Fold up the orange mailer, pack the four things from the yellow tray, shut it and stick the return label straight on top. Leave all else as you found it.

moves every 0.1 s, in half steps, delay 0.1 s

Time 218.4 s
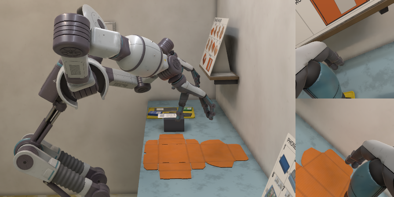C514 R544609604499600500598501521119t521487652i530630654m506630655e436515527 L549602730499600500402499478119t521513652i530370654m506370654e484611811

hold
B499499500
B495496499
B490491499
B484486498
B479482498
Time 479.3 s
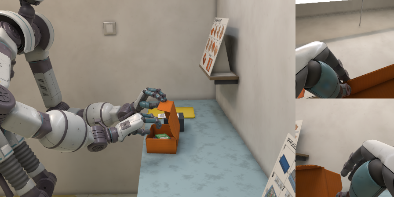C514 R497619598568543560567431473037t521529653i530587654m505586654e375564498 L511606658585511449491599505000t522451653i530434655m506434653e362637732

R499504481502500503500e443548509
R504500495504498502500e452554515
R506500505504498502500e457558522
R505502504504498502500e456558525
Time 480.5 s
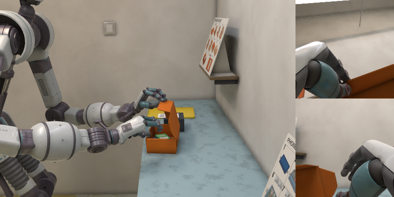C514 R498620593564544563572437471037t521529653i530587654m505586654e353587506 L511606658585511449491599505000t522451653i530434655m506434653e362637732

R532494493514492517500t500494500i500506500m500506500e476570550
R538494489519490521500t500491500i500509500m501509500e499548537
R540490487519490521500e527508508
R551492487524486528500
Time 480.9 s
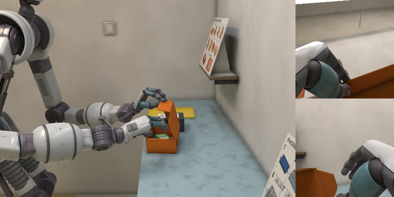C514 R502618592557543570578446469048t521524653i530592654m506592654e351596513 L511606658585511449491599505000t522451653i530434655m506434653e362637732

R568490486532482536500
R581486484533482538500
R584490489526486531500
R578496498513492520500e596454493
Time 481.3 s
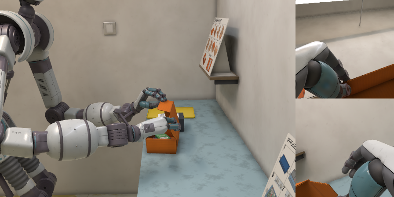C514 R514616590539538584591472471056t521520653i530596654m506596654e365592511 L511606658585511449491599505000t522451653i530434655m506434653e362637732

R572502507504496509500e583466502
R561504519499500503500e571476508
R545508535e558484511
R516508542500504500500e532486505
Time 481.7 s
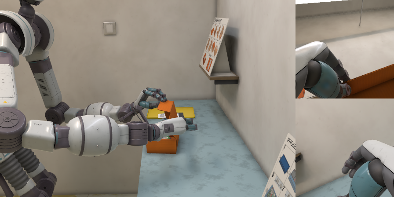C514 R529616592531534589595482474056t521520653i530596654m506596654e382587512 L511606658585511449491599505000t522451653i530434655m506434653e362637732

R483510543500508500500e501492494
R454514536502514499500
R437518528506518498500
R436516531509522496500e420570525
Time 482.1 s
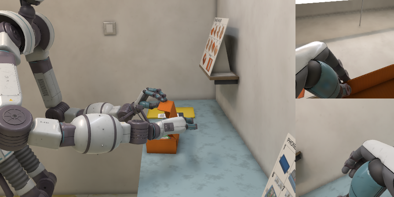C514 R528618600536534587593482469055t521520653i530596654m506596654e384586512 L511606658585511449491599505000t522451653i530434655m506434653e362637732

R443516544511524495500e414602558
R458516555514522495500t501498501e424618583
R478512563515520494500e445614600
R496508565513514494500t501494501e472590591
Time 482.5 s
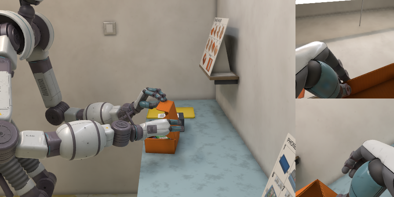C514 R517620607550527582587483453052t521524652i530596654m506596654e368602521 L511606659585511448491599505000t522451653i530434655m506434654e362637732

R509500559508506494500e502552564
R513500540503500498500e515522533
R508498519
hold
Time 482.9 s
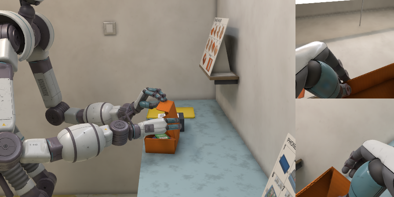C514 R518621618555521581583483448057t521518653i530596654m506596654e367614534 L511606659585511449491599505000t522451653i530434655m506434654e362637732

Rt501499500
hold
Rt502500500
R501500502t501504500i500497500m500497500
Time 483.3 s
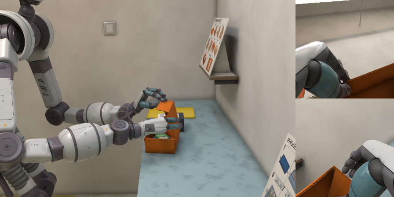C514 R518621619555521581584483448057t521518653i530596654m506596654e367614534 L511606659585511449491599505000t522451653i530434655m506434654e362637732

R503500505t500505500i500495500m500496500
R504500507500498500500t500505500m500496500
R504500507t500505500i500496500m500496500
R504500507t501505500i500496500m499496500
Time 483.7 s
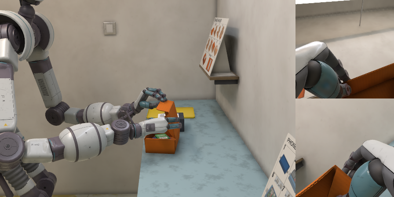C514 R518621620554521582584483449050t521521653i530591654m506592654e368614534 L511606659585511449491599505000t522451653i530434655m506434654e362637732

R504500509t500499500i500496500m499496500
R504498509t500498500i500496501m500496501
R503498508i500496500m500496500
R504498507500498500500i500495500m500495500
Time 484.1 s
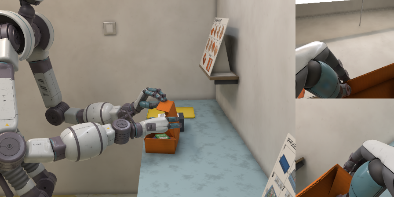C514 R519620622554521582584483449045t521521653i530586655m506587655e369614535 L511606659585511449491599505000t522451653i530434655m506434654e362637732

R504500507i500494500m500495500
R504500507i500495500m500495500
R504500509i500494500m500495500
R504500509i500494500m500495500
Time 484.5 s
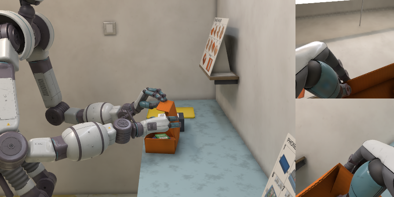C514 R520620623553521582585483450038t521521653i530580655m506580654e371614535 L511606659585511449491599505000t522451653i530434655m506434654e362637732

R503500508i500494500m500495500
R503500505i500494500m500495500
R502500503499498498500i500494500m500495500
Ri500494500m500495500
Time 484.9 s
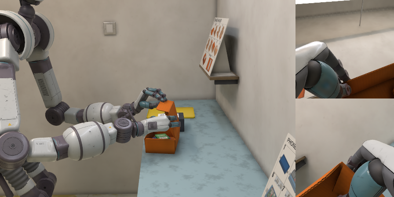C514 R520620624553521582585483450032t521520653i530572655m506574655e372615536 L511606659585511449491599505000t522451653i530434655m506434654e362637732

R500500500500500500500i500494500m500495500
Rt501509499i500497499m500499499
Rt501516498i500495497m500498498
Rt502521497i499491496m501496497 Lt501479492m500508496
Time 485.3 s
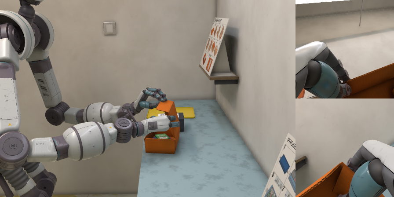C514 R520620625553521582585482450027t521523653i530568655m506572655e372615536 L511606659585511449491599505000t522451653i530434655m506434654e362637732

Rt501516497i499490495m501494497
Rt500511498i499487495m500491497
Ri500488496m500492498
Rt500506499
